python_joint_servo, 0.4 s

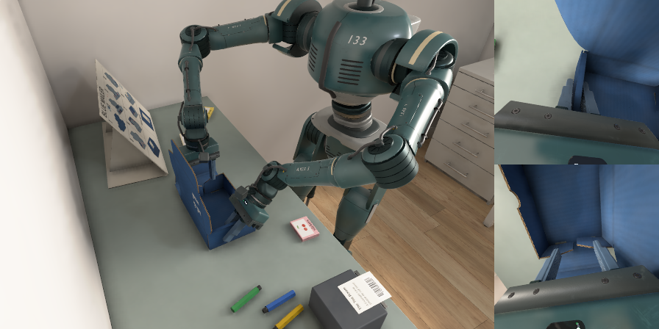R joints 84 32 -105 89 85 -68 -24, 488 -136 72, 3 5 -100, 99 -14 2, 62. L joints 79 21 -120 95 19 -54 103, 539 52 33, 70 -14 -70, -20 -98 0, 15. Torso joints 454. Base. Camera 886 565 770, -49 -60 -63, -77 64 0
right.servo_j([1.463, 0.565, -1.835, 1.561, 1.486, -1.195, -0.414])
right.gripper.move(0.062)
left.servo_j([1.380, 0.372, -2.100, 1.659, 0.334, -0.940, 1.789])
left.gripper.move(0.015)
torso.move(0.454)
base.move(0.000, 0.000, 0.000)

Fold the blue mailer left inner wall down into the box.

right.servo_j([1.511, 0.603, -1.801, 1.630, 1.530, -1.268, -0.337])
right.gripper.move(0.105)
left.servo_j([1.348, 0.362, -2.098, 1.622, 0.308, -0.925, 1.796])
left.gripper.move(0.007)
torso.move(0.453)
